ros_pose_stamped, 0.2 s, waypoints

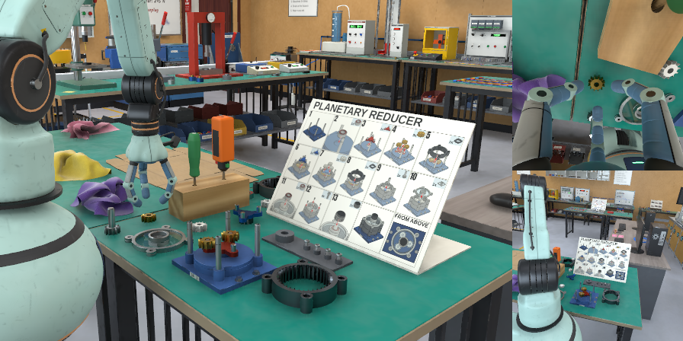R 347 219 57, 0 0 -100, -31 -95 0, 47, tips 0 -32 146, 27 16 146, -27 16 146. Base. Camera -235 -821 452, 63 73 -27, 75 -66 0
pose: {position: {x: 0.3467, y: 0.2192, z: 0.0574}, orientation: {x: 0.988, y: -0.155, z: -0.001, w: 0.001}}
gripper: {position: 0.0472}
thumb: {thumb_x: 0.0000, thumb_y: -0.0317, thumb_z: 0.1461}
index: {index_x: 0.0272, index_y: 0.0159, index_z: 0.1462}
middle: {middle_x: -0.0274, middle_y: 0.0157, middle_z: 0.1463}
base: {forward: 0.0000, left: 0.0000, turn_left: 0.000}

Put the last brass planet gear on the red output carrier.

pose: {position: {x: 0.3441, y: 0.2204, z: 0.0314}, orientation: {x: 0.988, y: -0.156, z: 0.000, w: 0.001}}
gripper: {position: 0.0473}
index: {index_x: 0.0272, index_y: 0.0160, index_z: 0.1461}
middle: {middle_x: -0.0278, middle_y: 0.0155, middle_z: 0.1463}
base: {forward: -0.0001, left: 0.0001, turn_left: 0.000}
